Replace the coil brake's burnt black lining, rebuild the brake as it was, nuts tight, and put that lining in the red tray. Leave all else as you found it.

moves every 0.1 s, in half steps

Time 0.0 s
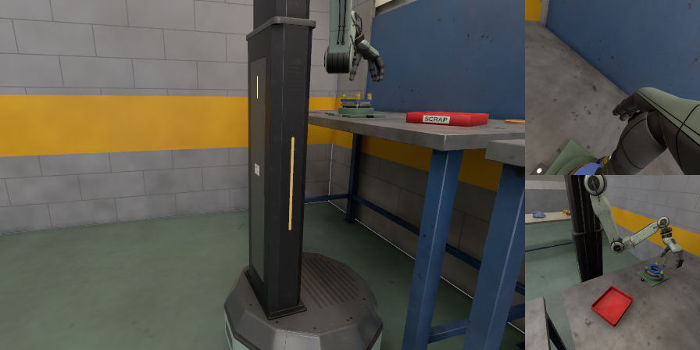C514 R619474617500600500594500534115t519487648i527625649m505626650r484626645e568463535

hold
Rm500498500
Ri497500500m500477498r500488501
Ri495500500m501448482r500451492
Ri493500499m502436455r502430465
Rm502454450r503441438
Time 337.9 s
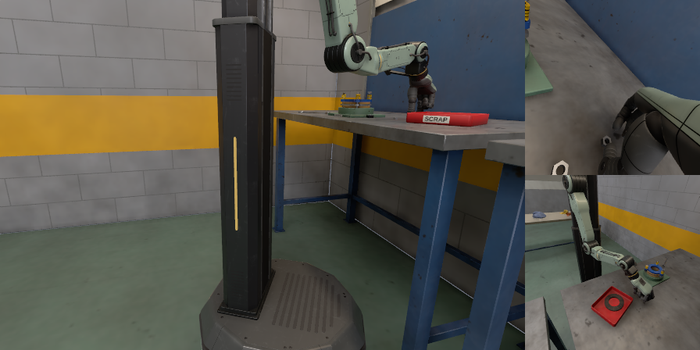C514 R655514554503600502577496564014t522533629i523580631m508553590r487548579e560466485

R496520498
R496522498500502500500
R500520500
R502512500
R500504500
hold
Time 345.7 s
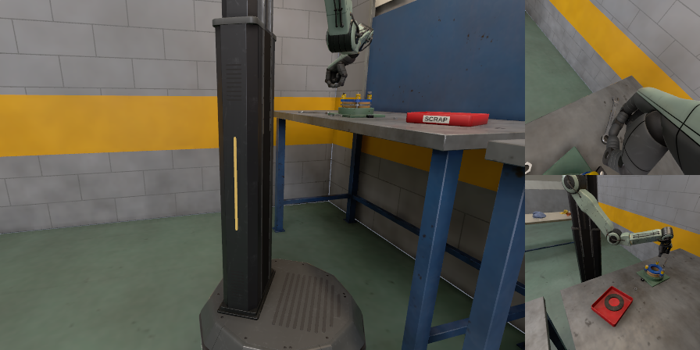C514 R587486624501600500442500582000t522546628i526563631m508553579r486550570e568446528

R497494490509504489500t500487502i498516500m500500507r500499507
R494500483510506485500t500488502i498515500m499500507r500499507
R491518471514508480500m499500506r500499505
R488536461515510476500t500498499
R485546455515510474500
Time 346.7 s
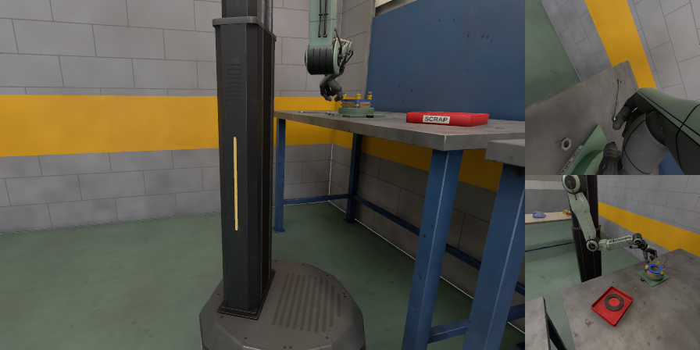C514 R583502606543587523456498590014t522533629i523580630m507553590r486549580e544468490

R488544461513510474500
R490538467512508479500
R491530475508506483500
R494522481505504487500
R497514488503502492500
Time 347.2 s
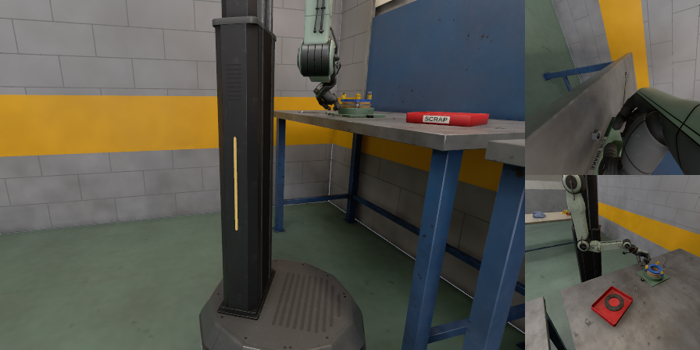C514 R581511598560575527462497593014t522533629i523580630m507553590r486549580e537470474

hold
hold
hold
R500508500
R498518500
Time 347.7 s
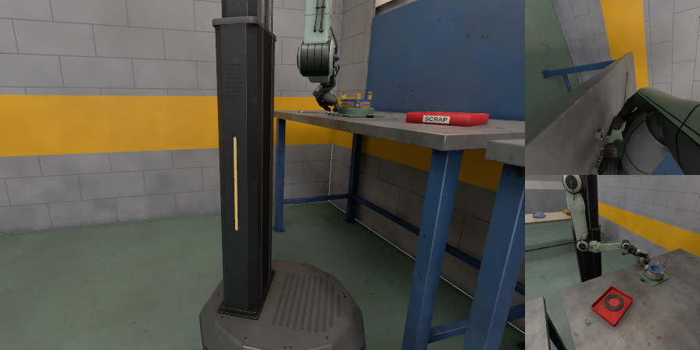C514 R581512598561574527462497593014t522533629i523580630m507553590r486549580e536470473

R498520500
R500516500
R500514500
R500512498
R500506498
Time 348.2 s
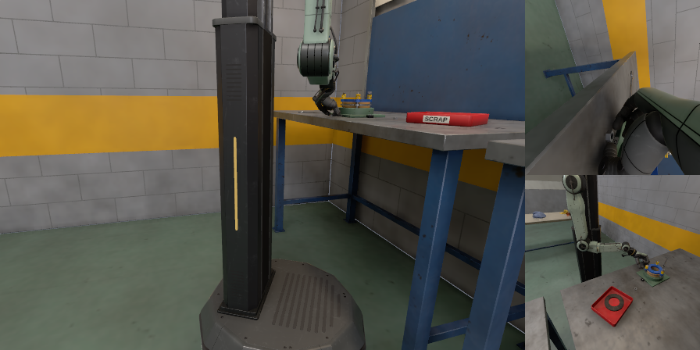C514 R581517597561574527462497593014t522533629i523580630m507553590r486549580e536470473

hold
R500502500t501499500
hold
Rt501501500i500498500
Rt501505500i500495500
hold
Ri500495500
Ri500495500
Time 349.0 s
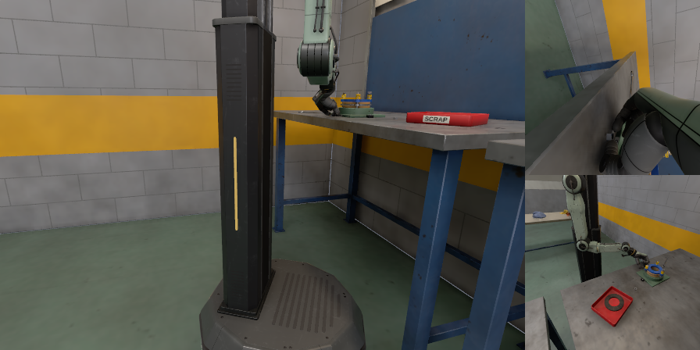C514 R581517597561574527462497593008t522537628i523576630m507553590r486549580e536470473

Ri501495500
Rt500501500i501495500
Rt500502500i501495500
Rt500499500i500499500
Rt500501499i500498499m500500498r500500498
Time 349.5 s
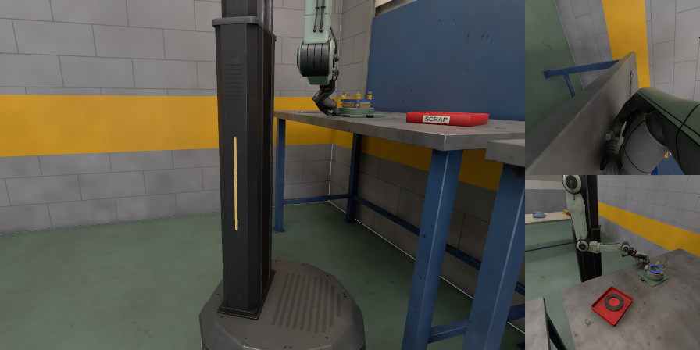C514 R581517598561574527462497593005t522538629i524571631m507553590r486549580e536470473

R500504498t500503498i500497498m501500496r500500496
R494502497
R487502495t501504499i501496498m500500496r500500496
R483502496m500500496r500500497
R481500494m500500496r500500497
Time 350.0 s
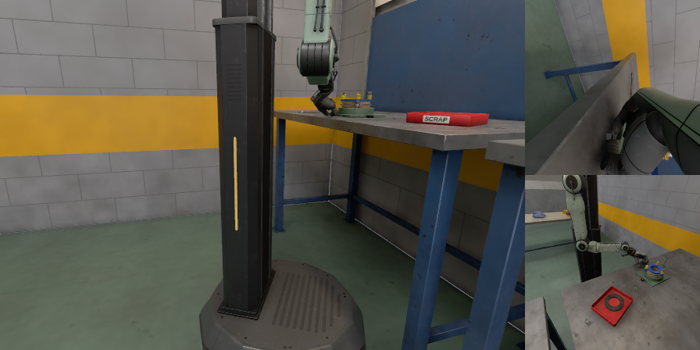C514 R578517597561574527462497593003t522539628i524570630m508553584r486549574e536470471

R483500494m500500496r500501497
R483502496i500497499m500500496r500501497
R483502496t500501500i500498500
R485500496m500500499r500501499
R490500497m500500501r500501501
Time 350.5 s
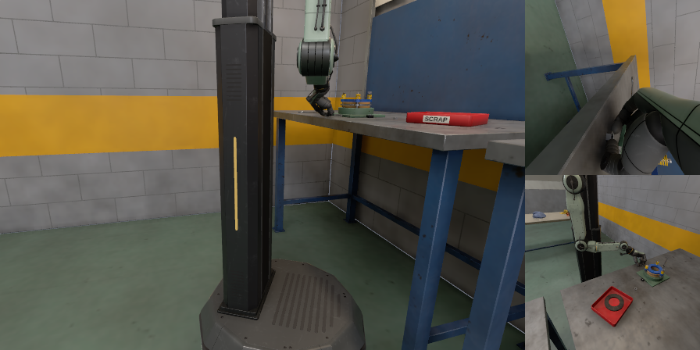C514 R574517595561574527462497593003t522539628i524571631m508553579r486550570e536470469

Rt501502499i501497499
hold
Ri500498499m500500501
Rt500501500
Ri500499500
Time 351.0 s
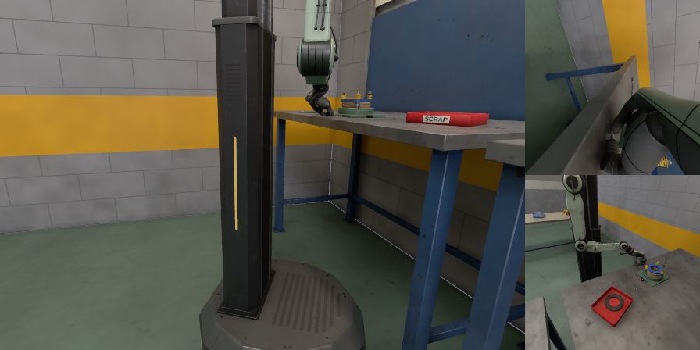C514 R573517595561574527462497593003t522539628i524570631m508553580r486551571e535470469

Rt500499500i501500500m500500499
Ri500501500
Rt500499500i500501500
Rt500499500i499502500
Rt500496500i499504500
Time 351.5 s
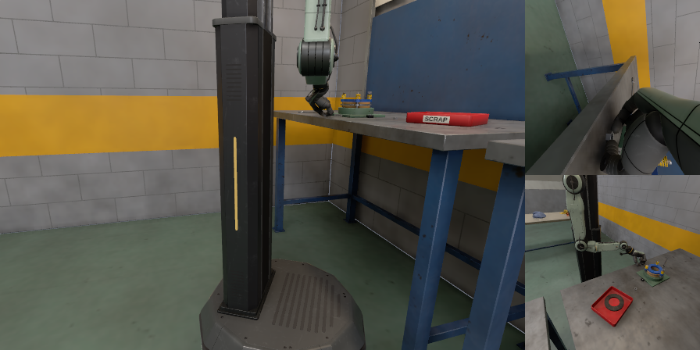C514 R573517595561574527462497593005t522538628i524572631m508553580r486551571e535470469

Rt500492502i499509500m500500503r500499502
Rt500495501i499510500m500500506r500498505
Rt500499500i499507500m500500507r500499506
Ri500501500m500500506r500499505
R500494498i500498500m500500504
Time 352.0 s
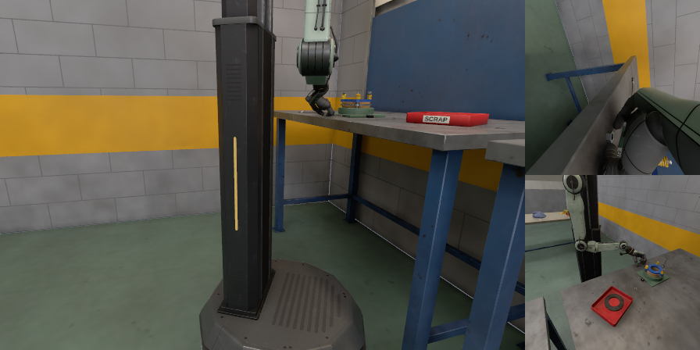C514 R573517595561574527462497593016t522533629i523582630m508552587r486549578e535470469

R498488498r500500502
R498490500498500504500r500500501
R500496500495498509500
R502496500493496513500
R502496502494496519500
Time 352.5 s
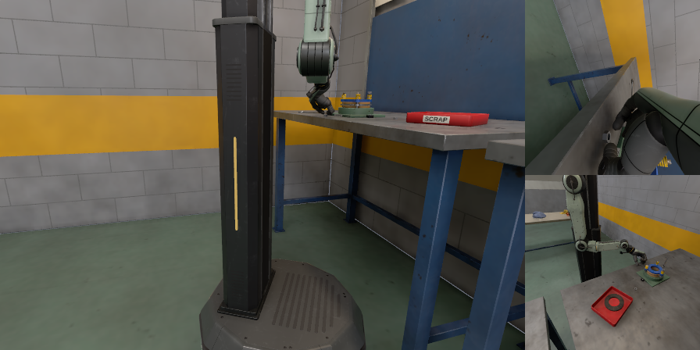C514 R573515595556579526461498592014t522533628i523580630m508552589r486549579e536470470

R504496502491496523500
R502496500489494525500m500500501
R502494500487492528500
R502496502485492530500
R502496502485492530500
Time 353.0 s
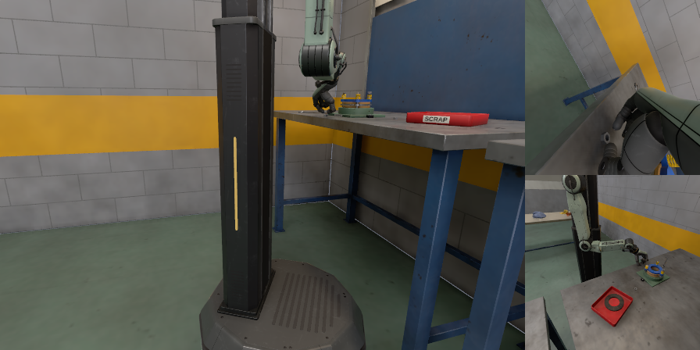C514 R573515595534592519456497590014t522533628i523580630m508552590r486549579e539469479

R504496502485492530500
R504496502485494530500
R502498502487494528500
R502498500489494523500
R502498500488496519500
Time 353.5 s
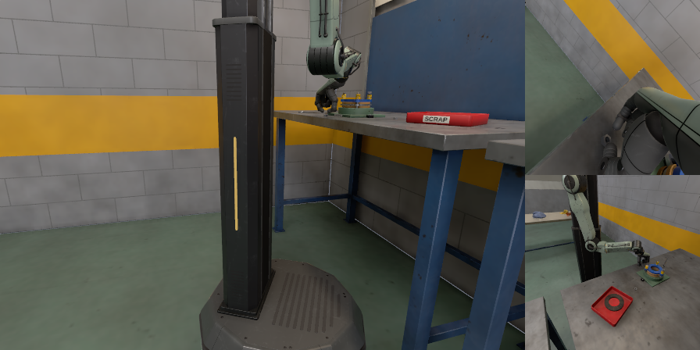C514 R572514595509599509451496587014t522533628i523580630m508552590r486549579e547467491

R502498500490496515500
R500498502493496511500
hold
hold
hold
hold
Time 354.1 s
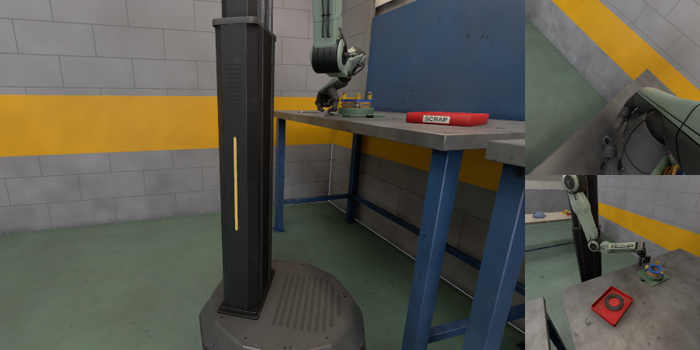C514 R572514595499600503449497586014t522533628i523580630m508552590r486549579e550466495

R500508498500504500500
R500516498500508502500
R500516498500506500500
R500514500500504500500
R500514500
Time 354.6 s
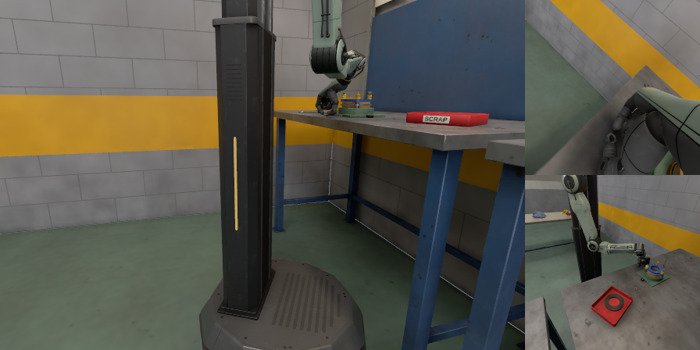C514 R572517594498600503453497588014t522533628i523580630m508552590r486549579e549466494

R500514500
hold
hold
Rt500501500i500499500
Rt500504500i500495500
hold
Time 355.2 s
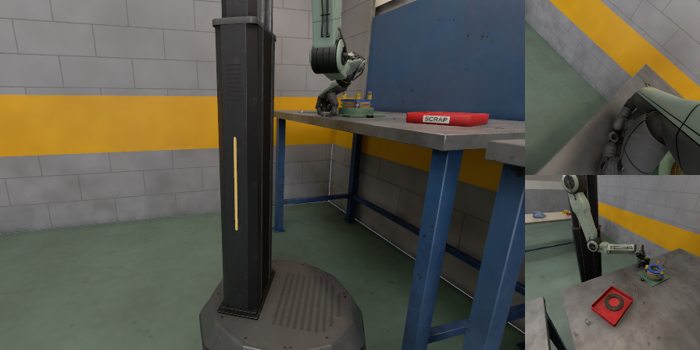C514 R572519594498600503453496588012t522534628i523578630m508552590r486549579e549466494

Rt500504501i500496501
Ri500496501
Ri500496501
Rt500502500i500495500
Rt500503500i501495500
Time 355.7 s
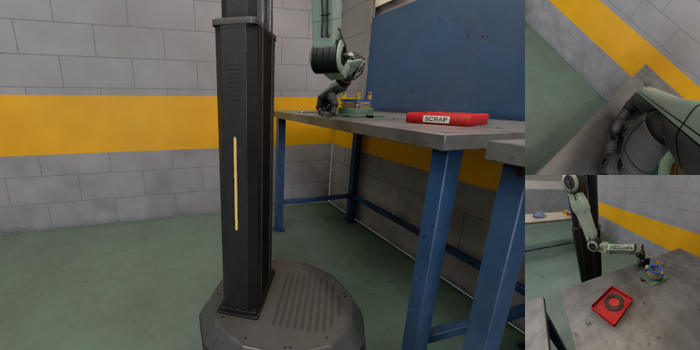C514 R572519595498600503453496588005t522538629i524572631m508552590r486549579e549466494

Rt500500499i500499499m500500499
Rt501502498i501497498m500500497r500500498
Rt501505497i501495497m500499496r500500496
Rm500500496
Rt501507498i501493498m500500496r500500497
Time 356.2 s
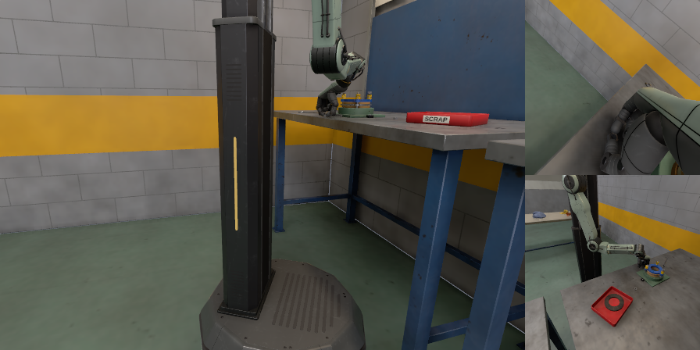C514 R572519595498600503453496588003t522539627i525570630m508552586r486549576e549466494

R500494500m500500496r500500497
R500488500m500500496r500500497
R500482500m500500496r500501497
R500476500500498500500m500500496r500501497
R504466504500496500500
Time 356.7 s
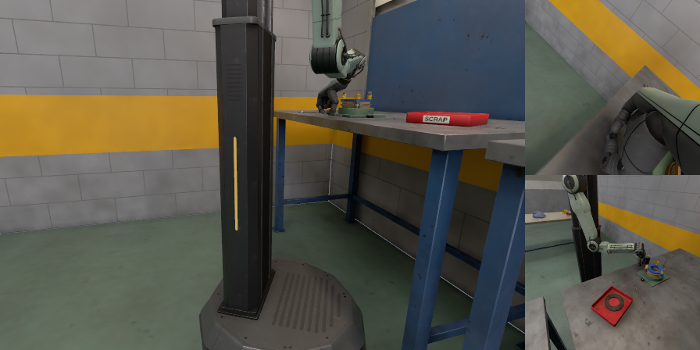C514 R572515594498600503452496588003t522539628i524570631m508552579r486549571e549466494

R509456509498494498500m500501497r500501497
R520444516498492498500
R533438526498490500500
R546440537498490500500i501493496m500501499r500501498
R555442544498488500500
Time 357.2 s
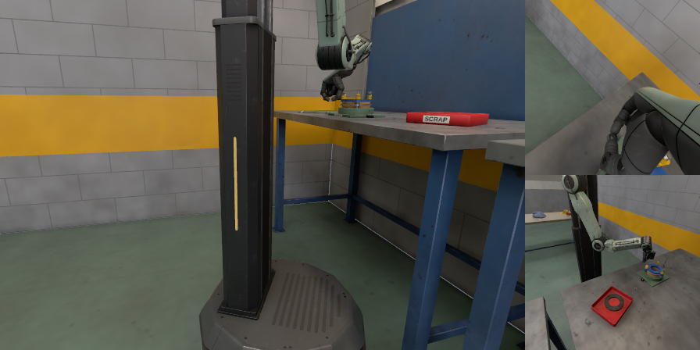C514 R579500600499600502446498584004t522539628i524570631m508554576r486551568e557461505

R558440546498488500500
R558442546498490498500
R551452541498490498500
R542464533500490498500
R529490523500492498500
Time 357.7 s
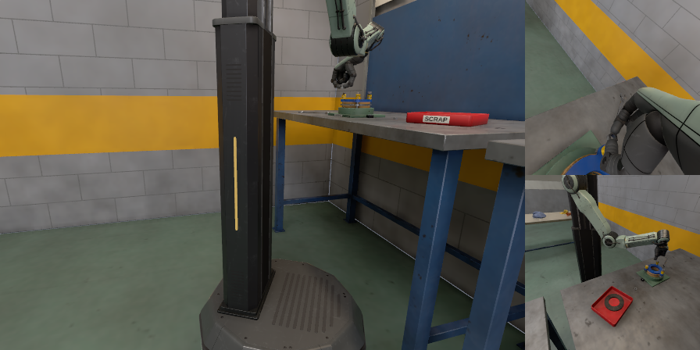C514 R594486612500600500437500578004t522539628i524570631m508554576r486551567e571448522

R517516512500494500500
R507524505500496500500
R500518502
R498510500
hold
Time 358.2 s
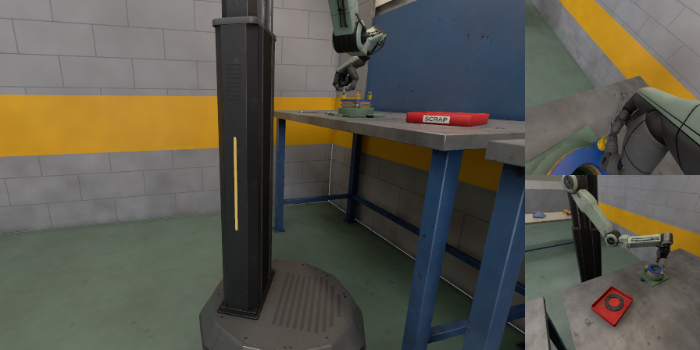C514 R596490614500600499434500575004t522539628i524570631m508554576r486551567e572446524

hold
hold
R500502500
R498504502502500500500
R498504502
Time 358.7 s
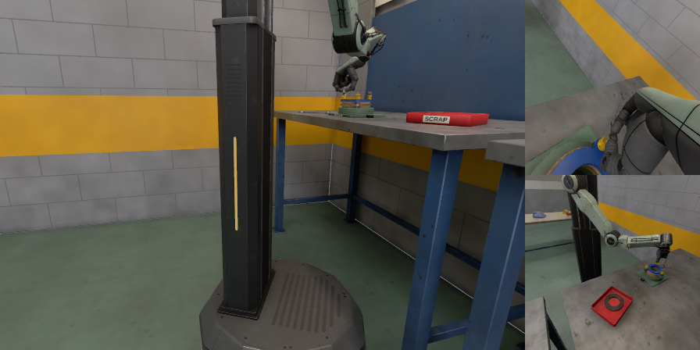C514 R596491614500600500434500575004t522539628i524570631m508554576r486551567e572446524

R500506500
R500506500
R500506500
hold
hold
R500504498500510500500
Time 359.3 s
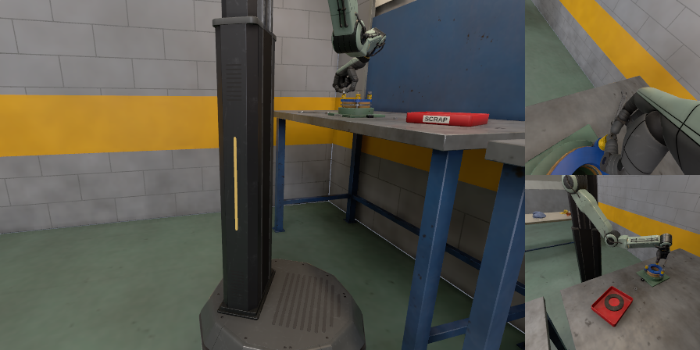C514 R596492614500600501434499575004t522538628i524570630m508554576r486551567e572447524

R502502498500520500500
R502502498498528500500
R502502498498538498500
R502502496500554498500
R502504496500570500500
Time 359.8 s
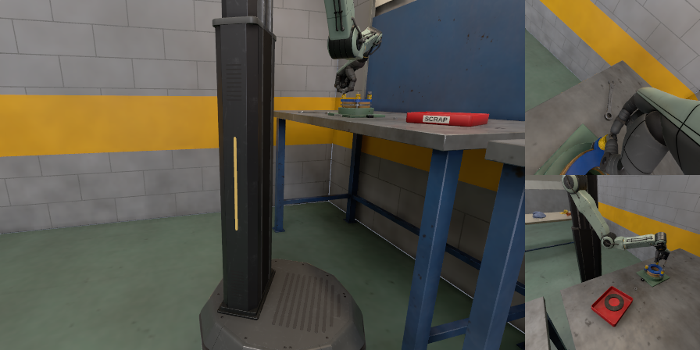C514 R596492614500600500463500593004t522539628i524570630m508554576r486551567e566453517

R502504496500574500500
R499502494500572500500
R499502494500570500500
R500504496500568498500
R500504496500566498500
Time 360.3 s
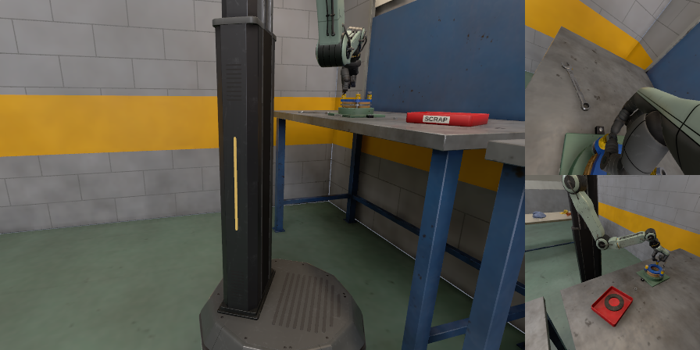C514 R597492613500600500530500595004t522539628i524570630m508554576r486551567e555460510

R499504494500566498500
R500504496500568498500
R498504496500568500500
R497502494500568500500
R498504496498570500500
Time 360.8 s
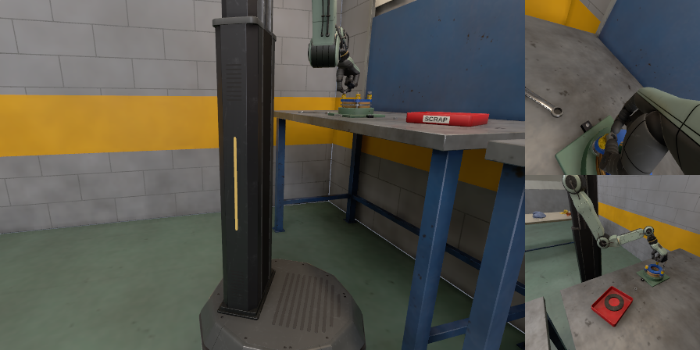C514 R596492613500600501581500558004t523539628i524570630m508554576r486551567e549460512

R498504496498572500500
R496502496498574498500
R496502496498574498500
R498502496498550500500
R498502498498520500500
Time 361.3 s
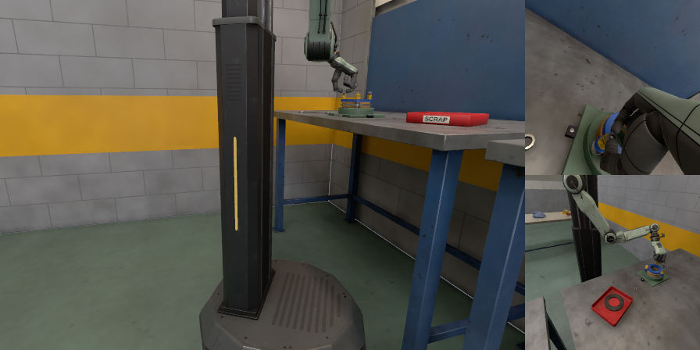C514 R596492612500600500600500499004t523539628i524570630m508554576r486551567e548453526

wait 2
Rt500503499i501495498
Rt500501500i500499500
Rt500499500i500501500
hold
Rt500498500i500501500
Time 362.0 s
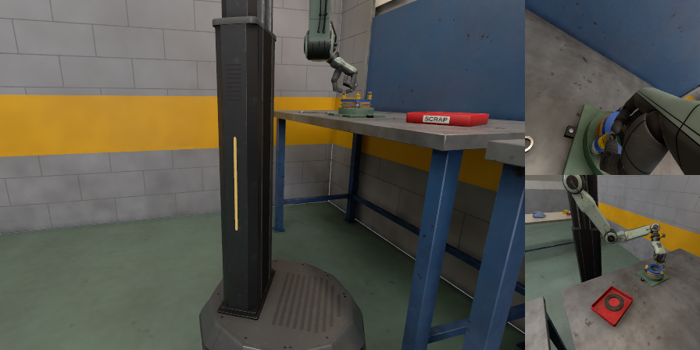C514 R596492612500600500600500497005t523539628i524572631m508554576r486551567e548452526

Ri500501500
Rt500495500i499504500
Rt500494500i499508499m500499505r500498505
Rt499496500m500498509r500497507
Ri500503500m500498509r500498509
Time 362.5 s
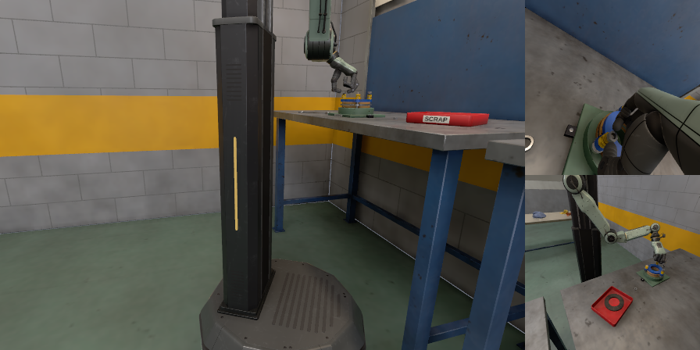C514 R596492612500600500600500497014t523533628i523579630m508553581r486549571e548452526

R500494500m500500507r500499507
R500484500t500500501m500500505r500500505
R500472498500498500500r500500503
R502464498500494500500
R505458493500490500500
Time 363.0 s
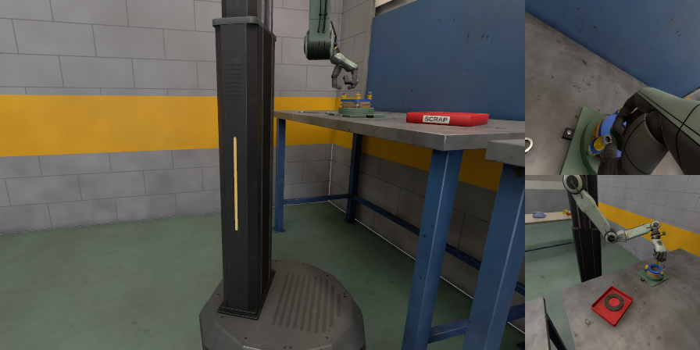C514 R596487612500600500600500500014t522532629i523580630m508552589r486548579e548452527

R512450481500484500500
R522458463500478498500
R536486444500474498500
R546516426500472500500
R550536422500474500500
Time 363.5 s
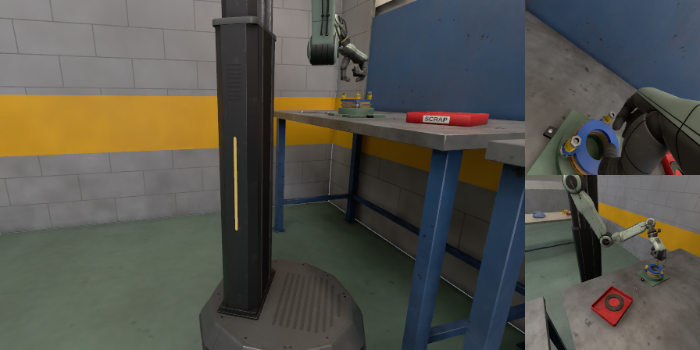C514 R604481600501600500598499521014t522532629i523579630m508552589r486548579e550459514

R550544422500478498500
R548548424502480498500
R548548426502480500500
R548546424500480498500
R548546424500480498500
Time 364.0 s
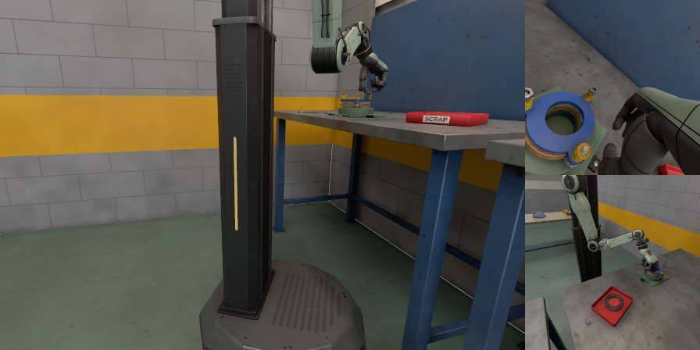C514 R618493579502600501591498541014t522532629i523579630m508552589r486548579e549466493

R548548424500478498500
R548546424502478498500
R546544426502480498500
R542542431500482498500
R537540439500484500500
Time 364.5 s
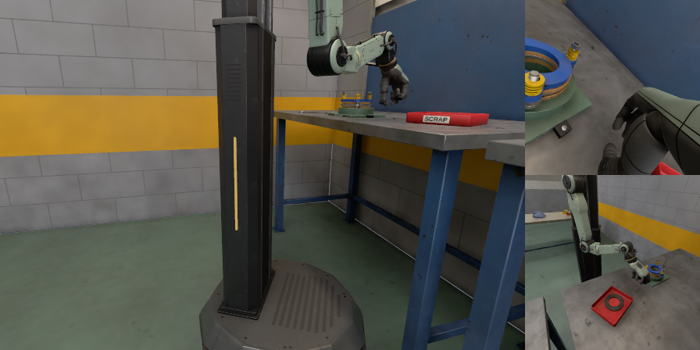C514 R631506558503600502581497559014t522532629i523579630m508552589r486548579e545469479

R529536454500486500500
R515534474500490498500
R507528489500494498500
R502514498
R500504500
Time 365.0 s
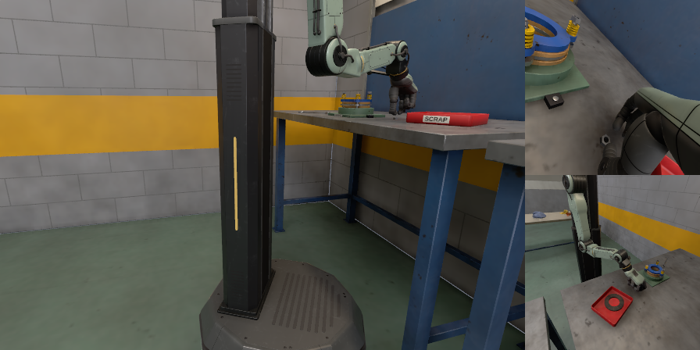C514 R635514551503600502575497566014t522532629i523579630m508552589r486548579e545469477

R500500500500500500500
hold
R500500500
R496506500500506500500
R494512503500510500500
R496514502500508500500
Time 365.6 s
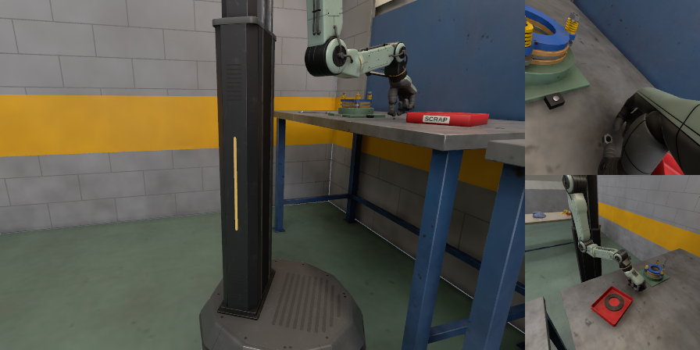C514 R634516552503600502578497563014t522532629i523579630m508552589r486548579e544469476

R498514500500506500500
R500516498
R500514500
R498508500
hold
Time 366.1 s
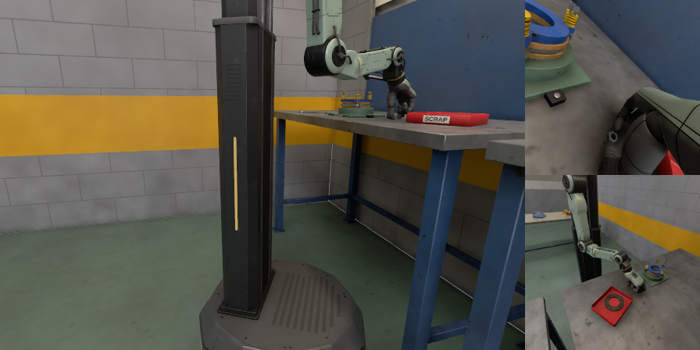C514 R634519552503600502580496561014t522533629i523579630m508552589r486548579e543469476

hold
Rt501501500i500499500
Rt500504500i500496500
Rt500505500i500495500
Ri500495500
Ri500495500
Ri500495500
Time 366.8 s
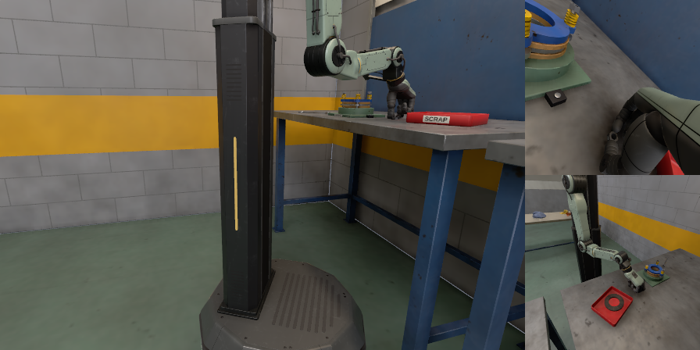C514 R634519552503600502580496561006t522538628i524573630m508552589r486548579e543469476

Rt500502500i500496500
Rt500498500i500500501
Rt501501499i501498499m500500499r500500499
Rt501504498i501496498m500500496r500500496
Rt501506497i501495497
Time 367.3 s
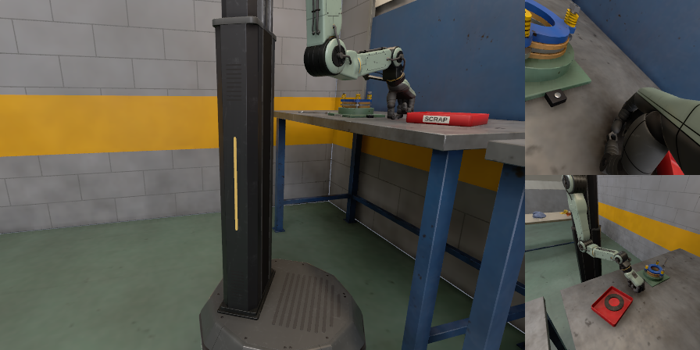C514 R634519552503600502580496561004t522538628i525570630m508552587r486548578e543469476

R500496500t501505498m500500496r500500496
R500488500t501506498i501494498m500500496r500500497
R500482500500498500500m500500496r500500497
R500482500500494500500i501493498m500500496r500501497
R500478502500488500500t501507498m500500496r500501497
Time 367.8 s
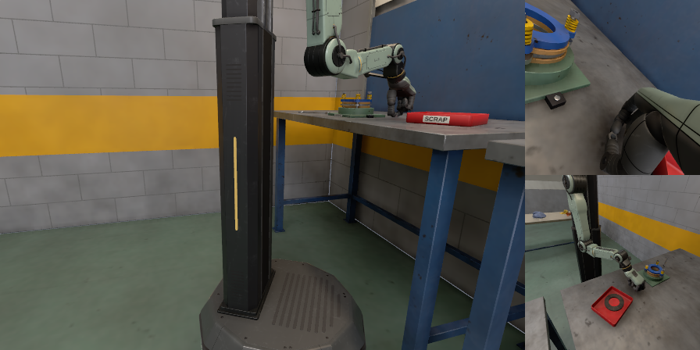C514 R634516552503600502578496562003t523539628i525570630m508552581r486549572e544469476

R498474502500482500500
R493468507500478500500m500501497r500501497
R489464513500472502500
R482464522498468502500
R477466529498466500500t500507497i501493496m500501499r500502499
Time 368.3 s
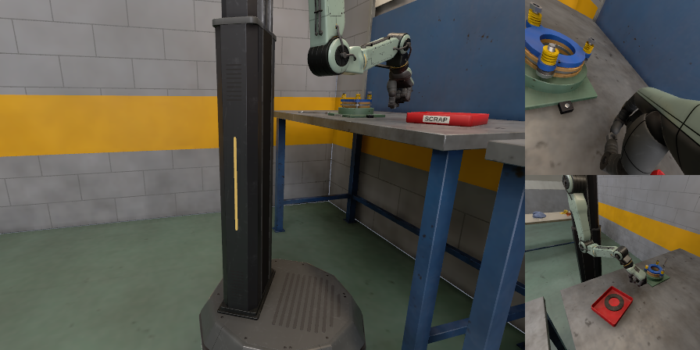C514 R631507555502600502561497579004t523539628i525570631m508553577r486550568e547469478

R472468533500464502500
R470470538500464502500
R468472538500464502500
R468470536500464502500
R470470536498464502500
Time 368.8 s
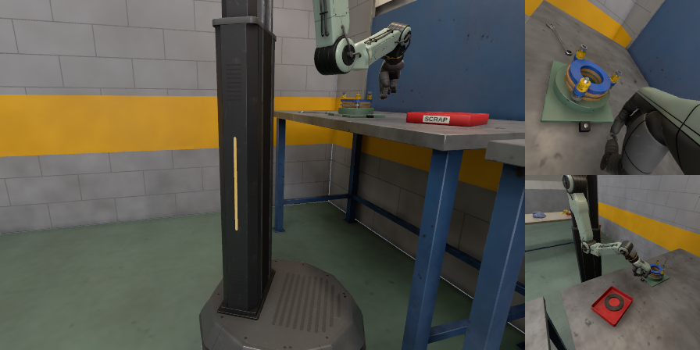C514 R623498565501600502530498595004t522539628i524570631m508554576r486552568e552468483

R470470538498466500500
R470472538500466502500
R470470538500464502500
R468470536500464502500
R468470536500464502500
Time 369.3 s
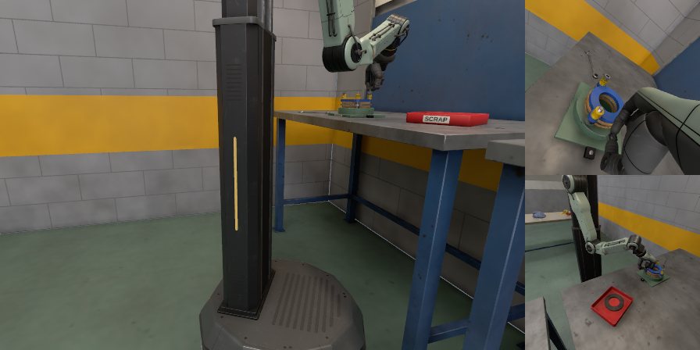C514 R614490575500600501496499600004t522539628i524570631m508554576r486552568e560465491

R470472536498464500500
R470472536498466500500
R472480533500466502500
R477490529500466502500
R484502520500468500500
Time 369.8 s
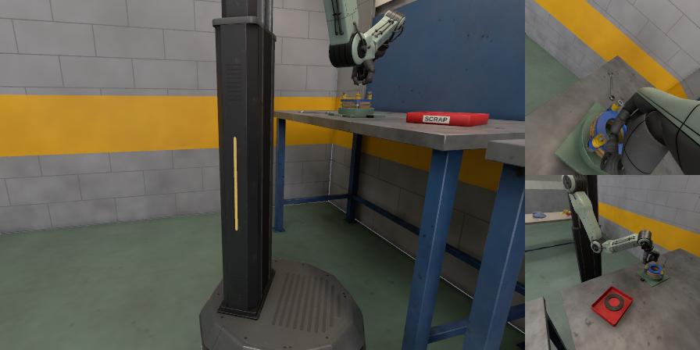C514 R606484584500600500463500593004t522539628i524570631m508554576r486552568e566460501

R489512511500472500500
R494518505500478500500
R498520502500484502500
R498520500500492502500
R500518500500496500500
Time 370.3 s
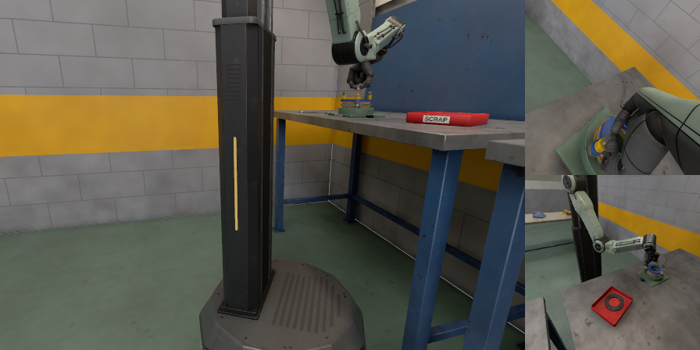C514 R604488586500600500446500584004t522539628i524570631m508554576r486552568e569458504

R500512500
hold
hold
R502500500
R502504500
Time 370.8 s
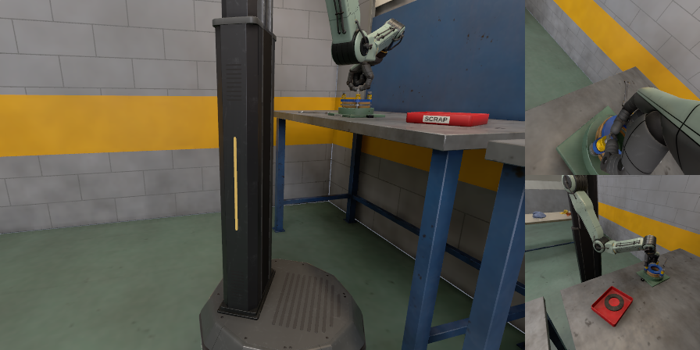C514 R604491586500600500445500584004t522539628i524570631m508554576r486552568e569458504

R502506500
R500506500
R500506500
hold
R500504500t501507498i501492496
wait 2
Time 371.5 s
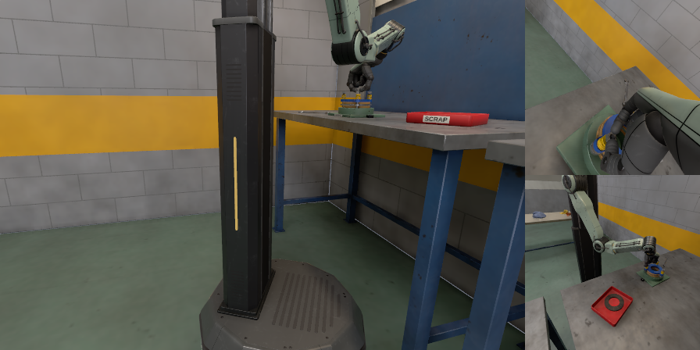C514 R604492586500600500445500584004t522539628i524570631m508554576r486552568e568458504

R500504498500510500500
R500504498500520500500
R500504498500530500500
R500504496500538500500
R500504496500556500500
